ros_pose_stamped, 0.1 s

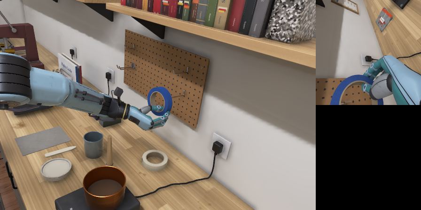R 398 786 275, 8 99 8, 87 -3 -49, 10, tips 14 33 124, 22 58 126, 4 56 125, -13 52 122, -28 53 109. Camera 973 231 712, -66 60 -46, 63 77 9
pose: {position: {x: 0.3977, y: 0.7857, z: 0.2750}, orientation: {x: -0.598, y: -0.317, z: -0.398, w: 0.619}}
gripper: {position: 0.0096}
thumb: {thumb_x: 0.0143, thumb_y: 0.0325, thumb_z: 0.1240}
index: {index_x: 0.0215, index_y: 0.0582, index_z: 0.1260}
middle: {middle_x: 0.0040, middle_y: 0.0561, middle_z: 0.1253}
ring: {ring_x: -0.0130, ring_y: 0.0519, ring_z: 0.1217}
little: {little_x: -0.0277, little_y: 0.0527, little_z: 0.1094}

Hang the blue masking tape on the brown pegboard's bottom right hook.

pose: {position: {x: 0.4023, y: 0.7870, z: 0.2763}, orientation: {x: -0.597, y: -0.304, z: -0.402, w: 0.624}}
gripper: {position: 0.0000}
thumb: {thumb_x: 0.0185, thumb_y: 0.0662, thumb_z: 0.1081}
index: {index_x: 0.0196, index_y: 0.0353, index_z: 0.1155}
middle: {middle_x: 0.0049, middle_y: 0.0475, middle_z: 0.1214}
ring: {ring_x: -0.0119, ring_y: 0.0474, ring_z: 0.1206}
little: {little_x: -0.0276, little_y: 0.0526, little_z: 0.1094}
